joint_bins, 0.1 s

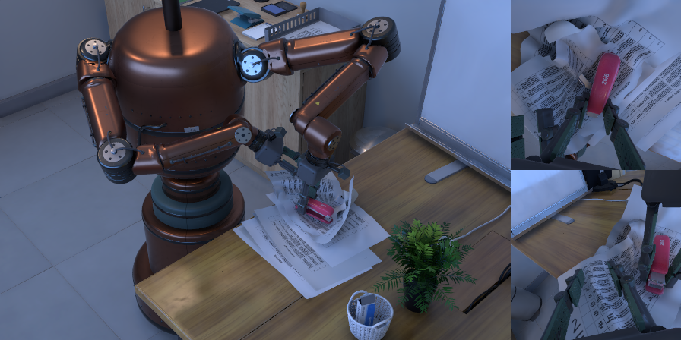R joints 80 -2 -71 96 -134 49 28, 282 420 77, 1 82 -57, 100 -2 -1, 50. L joints 35 108 -39 136 106 -68 -83, 391 407 47, -13 -14 -98, 82 -57 -3, 28. Torso joints 264. Camera 1918 377 1296, -80 -6 -59, -6 100 -2

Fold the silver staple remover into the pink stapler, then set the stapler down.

128 120 130 119 121 130 137 92 128 128 128 128 128 128 128 1 128
